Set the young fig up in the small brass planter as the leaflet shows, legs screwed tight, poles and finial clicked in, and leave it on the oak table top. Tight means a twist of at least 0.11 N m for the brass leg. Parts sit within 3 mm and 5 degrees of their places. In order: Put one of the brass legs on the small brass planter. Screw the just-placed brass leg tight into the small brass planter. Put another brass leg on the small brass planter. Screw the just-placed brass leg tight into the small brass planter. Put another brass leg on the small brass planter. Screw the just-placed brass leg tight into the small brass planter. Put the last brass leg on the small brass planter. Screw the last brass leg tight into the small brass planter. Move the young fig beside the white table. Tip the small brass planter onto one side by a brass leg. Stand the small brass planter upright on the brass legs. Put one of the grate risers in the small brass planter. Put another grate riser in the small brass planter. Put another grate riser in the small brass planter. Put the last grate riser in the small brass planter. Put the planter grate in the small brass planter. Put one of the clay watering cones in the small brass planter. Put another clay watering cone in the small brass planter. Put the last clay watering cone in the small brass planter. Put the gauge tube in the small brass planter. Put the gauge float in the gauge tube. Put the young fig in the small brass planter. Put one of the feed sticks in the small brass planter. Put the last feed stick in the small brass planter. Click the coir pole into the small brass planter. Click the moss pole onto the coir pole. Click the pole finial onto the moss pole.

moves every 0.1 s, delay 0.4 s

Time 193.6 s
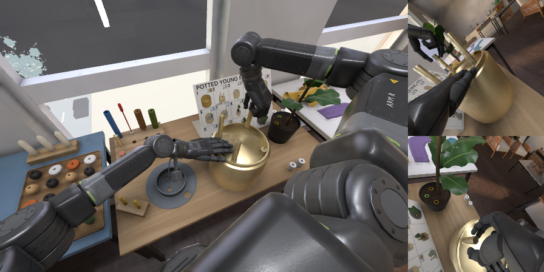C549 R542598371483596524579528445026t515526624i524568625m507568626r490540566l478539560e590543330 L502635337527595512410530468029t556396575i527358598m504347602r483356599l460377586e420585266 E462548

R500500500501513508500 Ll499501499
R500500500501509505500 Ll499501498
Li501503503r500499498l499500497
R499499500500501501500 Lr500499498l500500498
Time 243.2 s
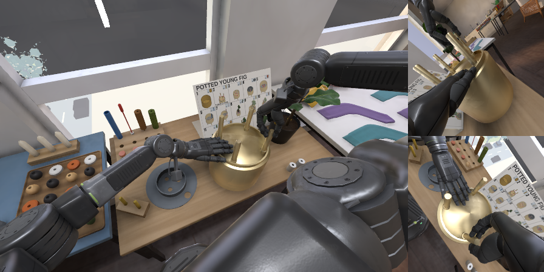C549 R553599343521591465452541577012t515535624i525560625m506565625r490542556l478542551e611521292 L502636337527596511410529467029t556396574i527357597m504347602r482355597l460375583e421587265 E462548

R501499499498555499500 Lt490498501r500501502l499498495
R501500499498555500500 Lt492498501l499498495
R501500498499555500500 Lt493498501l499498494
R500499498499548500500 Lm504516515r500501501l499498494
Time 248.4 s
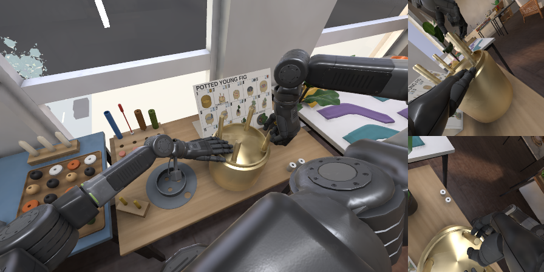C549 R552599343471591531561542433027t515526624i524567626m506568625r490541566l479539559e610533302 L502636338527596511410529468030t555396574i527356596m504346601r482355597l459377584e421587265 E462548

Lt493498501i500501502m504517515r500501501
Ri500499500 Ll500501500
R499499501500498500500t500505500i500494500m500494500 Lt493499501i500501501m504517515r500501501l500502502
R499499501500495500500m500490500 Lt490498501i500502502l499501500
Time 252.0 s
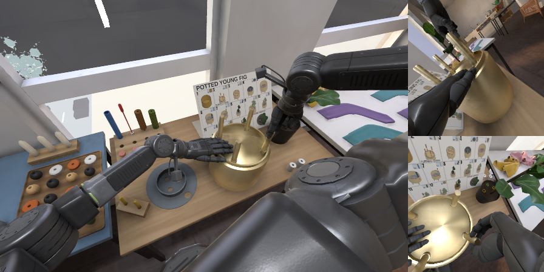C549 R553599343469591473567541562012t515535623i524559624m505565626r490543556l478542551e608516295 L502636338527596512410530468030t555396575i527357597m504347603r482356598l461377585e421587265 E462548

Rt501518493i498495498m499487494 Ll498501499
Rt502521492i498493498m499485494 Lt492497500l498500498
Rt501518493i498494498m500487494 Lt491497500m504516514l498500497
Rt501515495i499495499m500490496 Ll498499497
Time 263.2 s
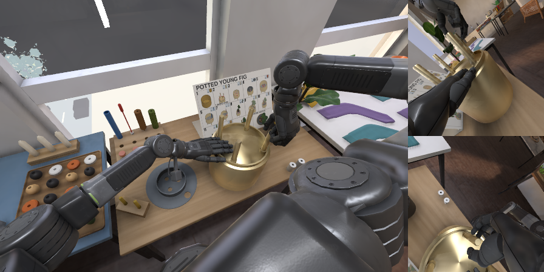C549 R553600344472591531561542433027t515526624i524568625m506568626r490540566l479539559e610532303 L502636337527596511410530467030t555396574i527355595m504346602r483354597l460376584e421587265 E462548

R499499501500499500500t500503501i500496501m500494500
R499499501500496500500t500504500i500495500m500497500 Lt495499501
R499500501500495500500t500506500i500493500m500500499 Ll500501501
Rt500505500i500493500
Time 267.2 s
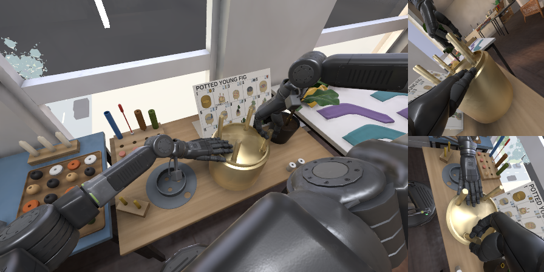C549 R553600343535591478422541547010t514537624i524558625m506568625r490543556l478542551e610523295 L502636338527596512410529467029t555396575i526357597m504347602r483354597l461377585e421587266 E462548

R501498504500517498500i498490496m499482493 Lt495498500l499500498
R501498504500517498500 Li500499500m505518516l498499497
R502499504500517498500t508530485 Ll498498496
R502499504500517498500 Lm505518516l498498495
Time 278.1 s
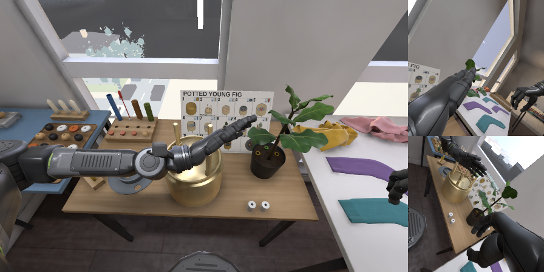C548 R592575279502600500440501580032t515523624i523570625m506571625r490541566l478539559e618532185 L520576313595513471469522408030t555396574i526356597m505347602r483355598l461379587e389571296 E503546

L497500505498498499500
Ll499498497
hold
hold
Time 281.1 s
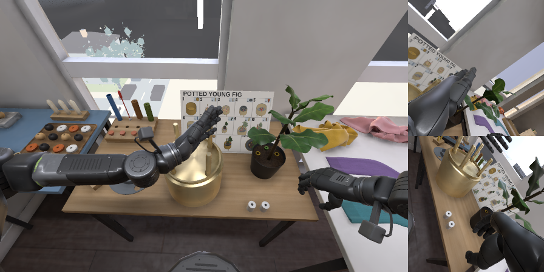C548 R572620303514599507440502580035t515522624i521572625m504573625r487575622l472576609e634551231 L512577325600500493493500400030t555396574i526356597m505347602r483355598l460378587e386572293 E503546

R467510548526504469500
R469499550525512468500
R474488548522519469500
R479481544519523470500
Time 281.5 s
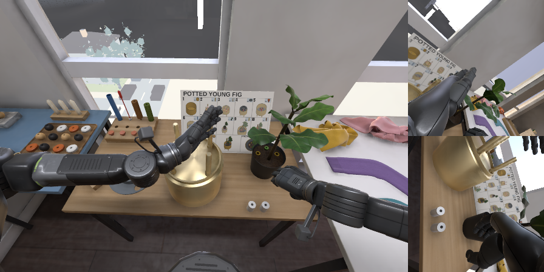C548 R562634319541585534434502575039t515520624i521574625m504574625r487575622l472576609e625576255 L512577325600500493493500400030t555396574i526356597m505347602r483355598l460378587e386572293 E503546

R486479535515521474500e437515543
R494483525511515479500
R504490515507508486500 Ll500498497
R512497508
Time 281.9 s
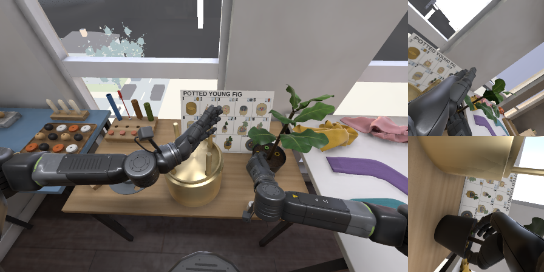C548 R552631339578545544450502587040t515519624i521574625m504574625r487575622l472576609e597597278 L512577325600500493493500400030t555396574i526356597m505347602r483355598l460378587e387572293 E503546

R513499504 L501499498
hold
R502499499
R500499499
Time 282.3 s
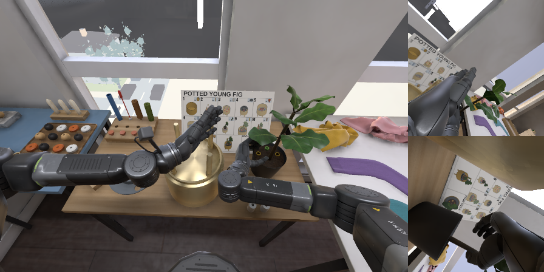C548 R551625348593518532467500594040t515519624i521574625m504574625r487575622l472576609e587598285 L512577325600500493493500400030t555396574i526356597m505347602r483355598l460378587e387572293 E503546

hold
hold
hold
R501499498
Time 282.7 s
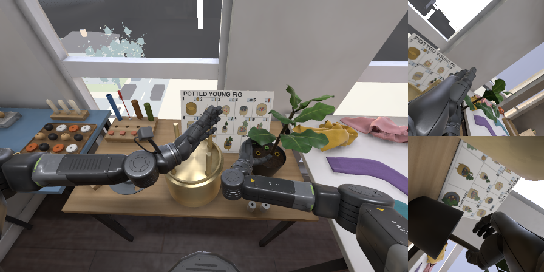C548 R554625349593518532467500594040t515519624i521574625m504574625r487575622l472576609e588598285 L512577325600500493493500400030t555396574i526356597m505347602r483355598l461378587e387572293 E503546

R502499498
hold
hold
R500499499
hold
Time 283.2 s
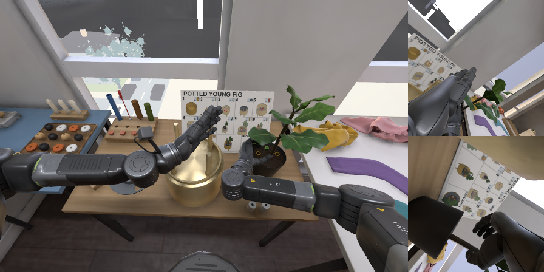C548 R554625349593518532467500594040t515519624i521574625m504574625r487575622l472576609e588598285 L512577325600500493493500400030t555396574i526356597m505347602r483355598l461378587e387572293 E503546

R501499499t500503500i500497500m500497500r500497500l500497500e502506502
R505500501t500505500i500495500m500495500r500494500l500495500
R510501503i500495500m500495500l500495500
R516500506t500504500i500495500m500495500r500494500l500495500
R520503506t500503500i500495500m500495500r500494500l500495500
R519503505t500504500i500495500m500495500r500494500l500495500
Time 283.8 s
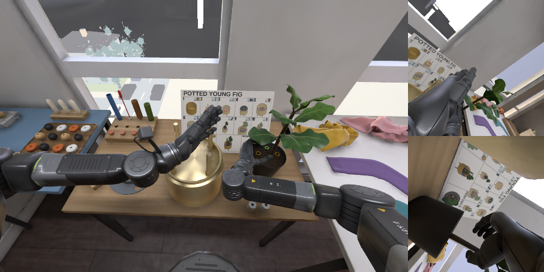C548 R554624348593518532467500594036t515521624i521573625m504573625r487573622l472575609e590597285 L512575324600500493493500400030t555396574i526356597m505347602r483355598l461378587e387571293 E503546

R514502504t499504500i500495500m500495500r500494500l500495500
R508501502t499504500i500495500m500495500r500494500l500495500
Rt500504500i500495500m500495500r500494500l500495500
R500499499t500504500i500495500m500495500r500494500l500495500
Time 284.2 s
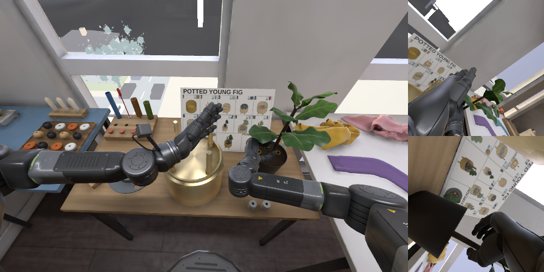C548 R561624351593517532467500594025t516526624i521566625m504566625r487565622l472568609e594595282 L511575324600500493493500400030t555396574i526356597m505347602r483355598l461378587e386570293 E503546

Rt500504500i500494500m500495500r500499499l500495500
Rt500504500i500499500m500495500l500495500
Rt500501499i500498499m500499499r500498499l500495500
Rt501513496i500492497m500497498
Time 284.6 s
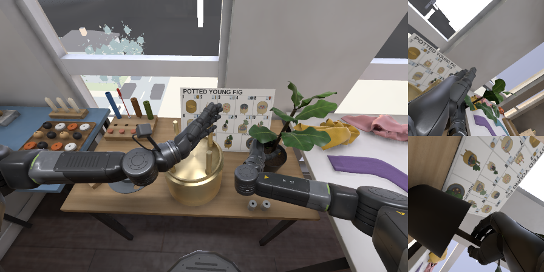C548 R564625352593518532467500594014t515531624i521560626m504559625r487558622l472561609e595595282 L511575324600500493493500400030t555396574i526356597m505347602r483355598l461378587e386570293 E503546

Rt503525490i499485494m500494496r501497499l501498500
Rt504533485i499482492m500491496r501495498l501498499 Ll499499499
Rl501497499 Ll499498498
Ri499482492r500496499
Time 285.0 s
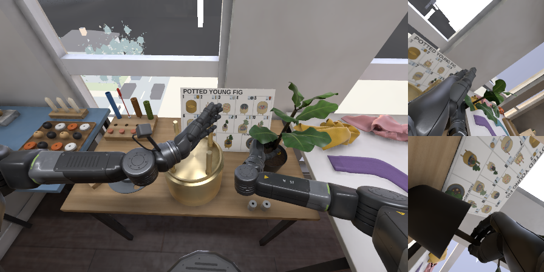C548 R564625352593518532467500594010t515532624i521558626m504557626r487557622l472556609e595595282 L511575324600500493493500400030t555396574i526356597m505347602r483355598l461378586e386570293 E503546

Ll500498498
Rm501492496
R499497499
R499493499
R500488498501499500500 Ll500501501
R502483497501497500500
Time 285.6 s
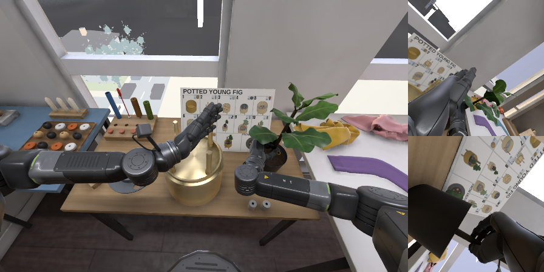C548 R564625352593517532467500594006t515535624i521556625m503555625r487556622l472555609e595595282 L511575324600500493493500400030t555396574i526356597m505347602r483355598l460376584e386570293 E503546

R504483495501494500500 Ll500501501
R505486492501491501500t499528487i498478491m501492497r501497499e521486492
R508492489500488500500t501518491i498483493
R511498488500484500500t502518491i498482492
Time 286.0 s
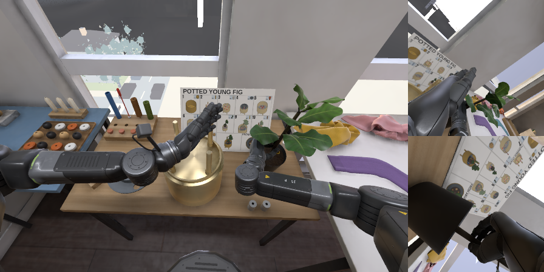C548 R564622351592517534465501594002t519538623i521557625m504554624r487554621l473553609e597593281 L511575324600500493493500400030t555396574i526356597m505347602r483355598l460377585e386570293 E503546

R512498486500481500500t502519490i500480492m500497499
R514498483500478501500
R514500482499477501500t502519490m500496498
R515500482499476500500t502520490i495480491
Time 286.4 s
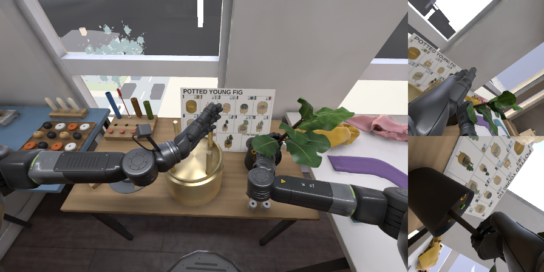C548 R567618348585517550450500586000t516548620i516555625m505548622r488551620l473553609e608588276 L511575324600500493493500400030t555396574i526356597m505347602r483355598l460377585e386571293 E503546

R515500483499476500500m500498499
R515499484499476500500
R515499485499476500500i496478490
R516499486499476500500t503519489m500498500
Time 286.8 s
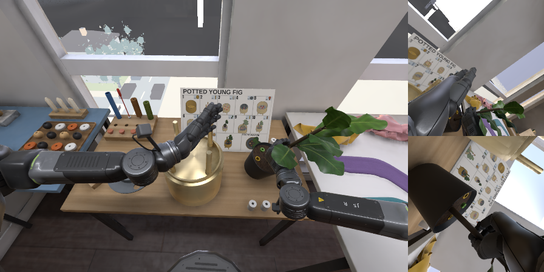C548 R571618343565516575425499566000t518549620i525554626m504545621r488551620l473553609e623577260 L511575324600500493493500400030t555396574i526356597m505347602r483355598l460377585e386571293 E503546

R516499487499477499500
R514499488499479499500
R513499490500480499500t504520489i498477490
R512499491500480500500
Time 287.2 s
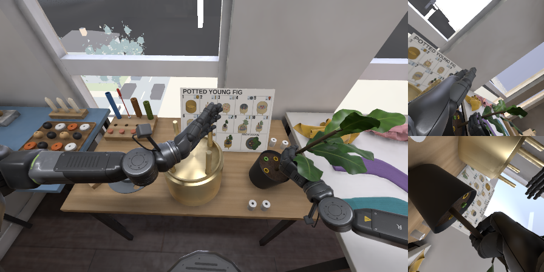C548 R576618337535517592407499536000t517550620i522555626m504545621r488551620l473553609e631564243 L511575324600500493493500400030t555396574i526356597m505347602r483355598l460377585e386571293 E503546

R512499492499481500500
R513499491499480500500t505520489m501498499
R513499490499478500500
R511499491499479499500
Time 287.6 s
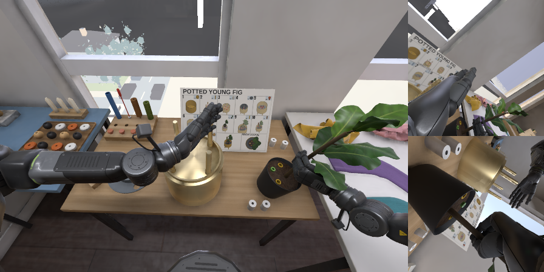C548 R580618333507516598400500507000t516549620i521555626m504545622r488551620l473553609e633557235 L511575324600500493493500400030t555396574i526356597m505347602r483355598l460377585e386571293 E503546

R508500493499484499500
R505500495499488500500
R504500496499489500500
R505500496499490499500e500498509
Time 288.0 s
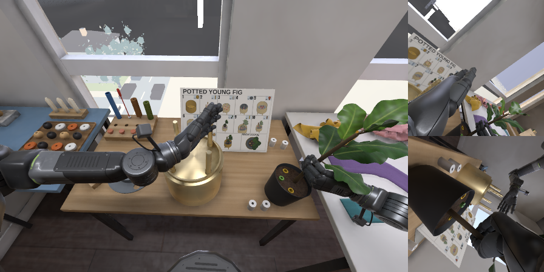C548 R585618329478516596402500478000t517549620i521555626m505545622r488551620l473553609e633555234 L511575324600500493493500400030t555396574i526356597m505347602r483355598l460377585e386571293 E503546

R505500495499490499500e500494514
R506499495499488499500t505521489e499490520
R507499495499487499500e498489524
R507500495499487499500e496490525
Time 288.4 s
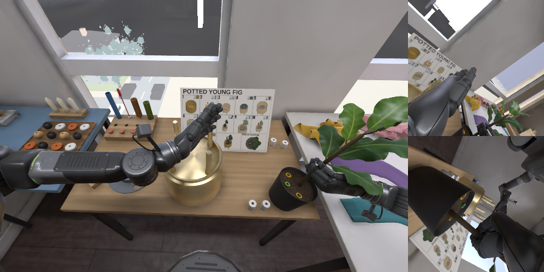C548 R586618327464516592407499464000t517549620i521555626m505545622r488551620l473553609e633556236 L511575324600500493493500400030t555396574i526356597m505347602r483355598l460377585e386571293 E503546

R506500495499487499500i499476489e495491527
R506502494500487499500t506521488
R505504495500489498500
R503507496499493498500
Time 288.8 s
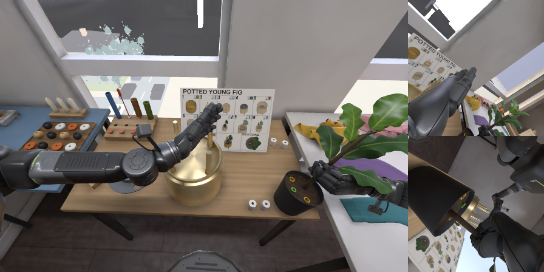C548 R589618325448516584415499447000t517549621i521556627m505545622r488551620l473553609e632552246 L511575324600500493493500400030t555396574i526356597m505347602r483355598l460377585e386571293 E503546

R502510498499497498500
R501510499
R499505500
Rt502520489i499477490
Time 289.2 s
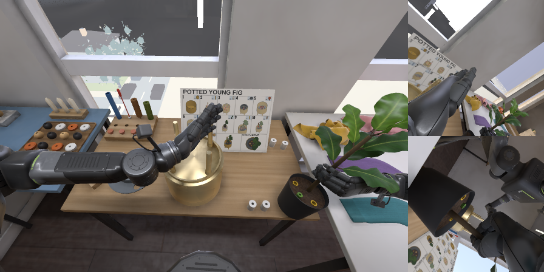C548 R590620322435516575424500434000t517549620i520556627m505545622r488551620l473553609e630551254 L511575324600500493493500400030t555396574i526356597m505347602r483355598l460377585e386571293 E503546

hold
hold
R498499499
R497500498500501500500t501510494i498486494m500504501r499505501l499505501
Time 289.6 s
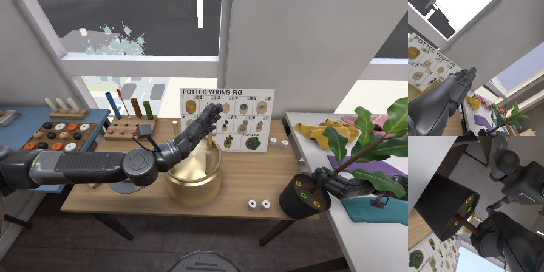C548 R590623322435517574425500434000t516550620i521555626m505545622r488551620l473553609e629552256 L511575324600500493493500400030t555396574i526356597m505347602r483355598l460377585e386571293 E503546

R496500497500503500500t500489502i500506500m499514503r499516502l498515502
R495499496500503500500t499472504i500516499m499524503r499520501l499519501
R494498495500504500500t499472505i500516500m499528504r500514500
R493498495500504500500t499479502i500514499m500517501r500510500l501508499
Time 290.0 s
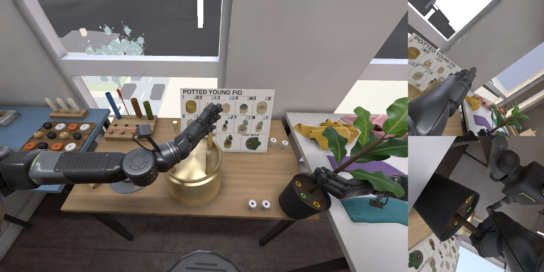C548 R590623322435517574425500434000t516550620i521555627m505545622r488552620l473554609e630552255 L511575324600500493493500400030t555396574i526356597m505347602r483355598l460377585e386571293 E503546

R494499495500505500500r500506500l501507499
R494499495500505500500i500502499
R494499494500504500500
R494499494500504500500e503502485
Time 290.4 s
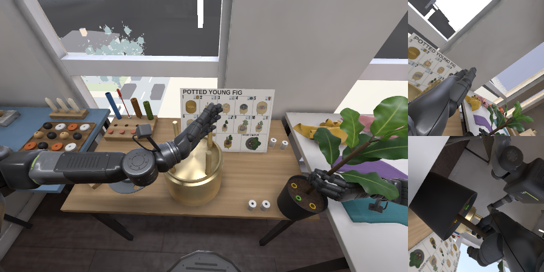C548 R588623320440517578421500439036t515522625i521574626m504573626r487572621l472573610e631552251 L511575324600500493493500400030t555396574i526356597m505347602r483355598l460377585e386571293 E503546

R494499494500504500500i500499500e503503484
R493499494500504500500
R492499495500504500500
R493499495500505500500
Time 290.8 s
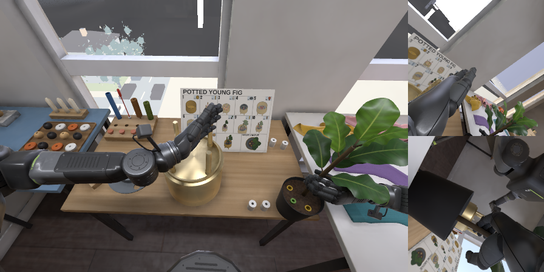C548 R586623319445517582417500444042t515519624i521576625m504575625r487576621l473578609e632552245 L511575324600500493493500400030t555396574i526356597m505347602r483355598l460377585e386571293 E503546

R494499495500505500500
R495499496500504500500
R495499496500503500500
R495500497
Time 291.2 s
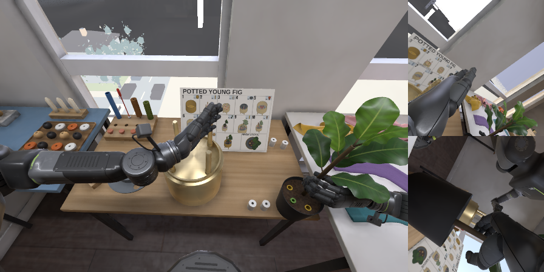C548 R584622317450517585414500450042t515518624i521575625m504575625r487576621l473578609e633552240 L511575324600500493493500400030t555396574i526356597m505347602r483355598l460377585e386570293 E503546

R496499497500502500500e499503493
R497499498e500503493
R498499499
hold
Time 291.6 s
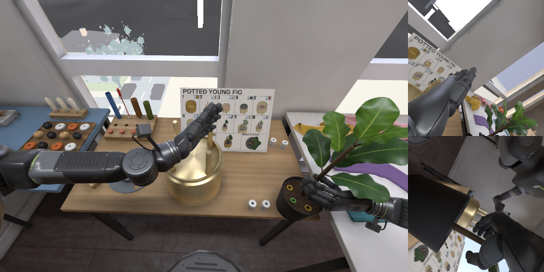C548 R582622315455517587411500454042t515518624i521575625m504575625r487576621l473578609e633552237 L511575324600500493493500400030t555396574i526356597m505347602r483355598l460377585e386570293 E503546

hold
hold
hold
hold
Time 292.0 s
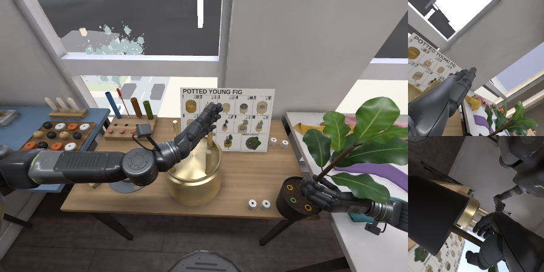C548 R582622315456517588411500455042t515518624i521575625m504575625r487576621l473578609e634553235 L511574324600500493493500400030t555396574i526356597m505347602r483355598l460377585e386570293 E503546

hold
R498499501
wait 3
R501499496t500505500i500496500m500495500r500495500l500495500
R503499493
R504499492i500496500m500495500r500495500l500495500
R503498493t500504500i500496500m500495500r500495500l500495500
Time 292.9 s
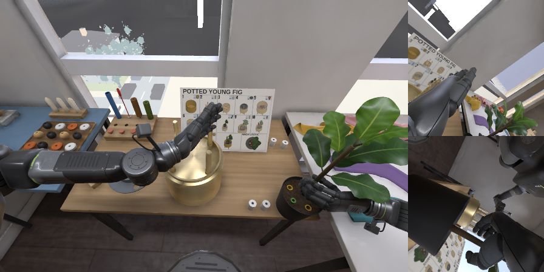C548 R581622315456517588411500455042t515518624i521575625m504575625r487576621l473578609e634553235 L511574324600500493493500400030t555396574i526356597m505347602r483355598l460377585e386570293 E503546

R502498496499501500500i500496500m500495500r500495500l500495500e500498496
Rt500504500i500496500m500495500r500495500l500495500e500498499
R499499500t500504500i500496500m500495500r500495500l500495500
Rt500504500i500496500m500495500r500495500l500495500
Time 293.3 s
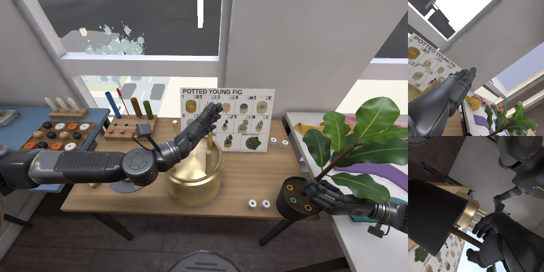C548 R583622312456517588411500455031t515524624i521570625m504569625r487569621l473572609e634552232 L511574324600500493493500400030t555396574i526356597m505347602r483355598l460377585e386570293 E503546

Rt500504500i500496500m500495500r500495500l500495500
Rt500504500i500496500m500495500r500495500l500495500
Rt500504500i500495500m500495500r500495500l500495500
Rt500504500i500495500m500494500r500495500l500495500
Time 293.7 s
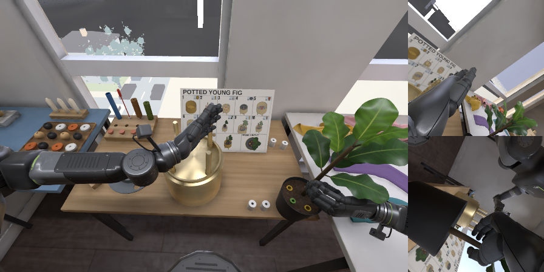C548 R583623312456518588410500456020t515528624i521565625m504562626r487563621l473565609e634552232 L511575324600500493493500400030t555396574i526356597m505347602r483355598l460377585e386571293 E503546

Rt500499500i500495500m500499499r500498500l500495500
Ri500495500r500501500l500495500
Ri500495500l500496500
Rt500509498i500497499m500497499r500498499
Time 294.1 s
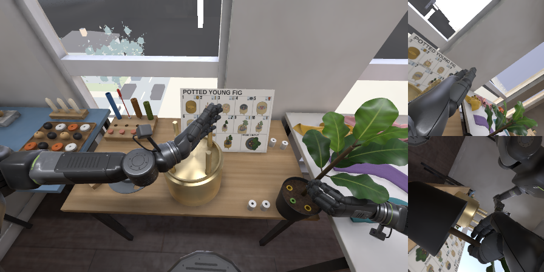C548 R583623312456518588410499456012t515531625i521560625m504557626r487558622l473560609e634552232 L511575324600500493493500400030t555396574i526356597m505347602r483355598l460377585e386571293 E503546

Rt501522493i499492496m500494498
Rt503532487i499486493m500491496r501496499
Rt504534485i499483492m500490495r501496498
Rt502517494i499491497m500495498r500498499
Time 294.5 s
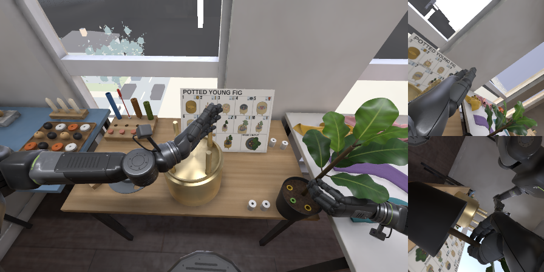C548 R583623312456518588410500456010t515531625i521556626m504557625r487557621l473553609e634552232 L511575324600500493493500400030t555396574i526356597m505347602r483355598l460377585e386571293 E503546

Rt500499500i499500500m501500500r499500500
Rt500498500i499501500m501501500r500501500l500501500
R498499501t500498500i500502500m500502500r500502500l500502500
Rt500498500i500502500m500503500r500503500l500503500
Ri500502500l500503500
Ri500502500
Ri500504500m500503500r500503500l500504500
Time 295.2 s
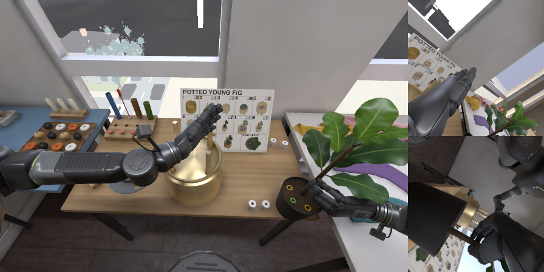C548 R583623312456518588410500456011t515530624i521557625m504557625r487558622l473553609e634552232 L511575324600500493493500400030t555396574i526356597m505347602r483355598l460377585e386571293 E503546

Rt500502500i500503500l500507500
Rt500504500i500497500m500496500r501497500l499498500
Rt500506500i500495500r501495500
Rt500501500i500495500m500495500r500495500l500495500
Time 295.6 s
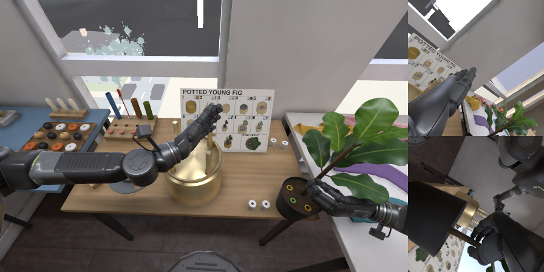C548 R583623312456518588410500456016t515529624i521560625m504560625r487561622l473557609e634552232 L511575324600500493493500400030t555396574i526356597m505347602r483355598l460377585e386571293 E503546

Ri500495500m500495500r500495500l500495500
Ri500494500m500494500r500495500
Rt501509498i500497499m500499499r500494500
Rt502523493i499492496m500497497r500498499
